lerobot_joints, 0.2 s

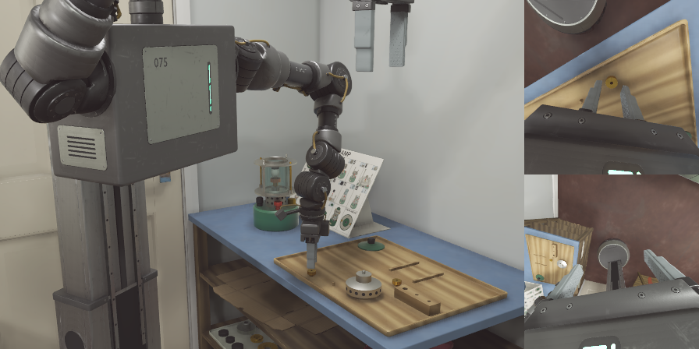R joints 140 -1 -129 69 -77 60 149, 556 -103 606, 0 0 -100, 0 -100 0, 110. L joints 55 80 -127 122 -24 -36 131, 168 461 48, 0 0 -100, -34 94 1, 34. Torso joints 892. Base. Camera 832 -853 639, -51 83 -23, 85 52 -2
{"right_j1.pos": 139.8, "right_j2.pos": -0.9, "right_j3.pos": -128.9, "right_j4.pos": 69.1, "right_j5.pos": -77.0, "right_j6.pos": 59.6, "right_j7.pos": 148.8, "right_grip.pos": 100, "left_j1.pos": 55.1, "left_j2.pos": 79.7, "left_j3.pos": -126.8, "left_j4.pos": 122.1, "left_j5.pos": -23.6, "left_j6.pos": -36.1, "left_j7.pos": 130.7, "left_grip.pos": 31, "t1.pos": 892.5, "forward.pos": 0.0, "left.pos": 0.0, "turn_left.pos": 0.0}

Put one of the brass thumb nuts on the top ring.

{"right_j1.pos": 139.8, "right_j2.pos": -0.9, "right_j3.pos": -128.9, "right_j4.pos": 69.0, "right_j5.pos": -77.0, "right_j6.pos": 59.6, "right_j7.pos": 148.8, "right_grip.pos": 100, "left_j1.pos": 54.1, "left_j2.pos": 79.2, "left_j3.pos": -126.9, "left_j4.pos": 121.2, "left_j5.pos": -21.5, "left_j6.pos": -35.9, "left_j7.pos": 129.6, "left_grip.pos": 31, "t1.pos": 892.4, "forward.pos": 0.0, "left.pos": 0.0, "turn_left.pos": 0.0}
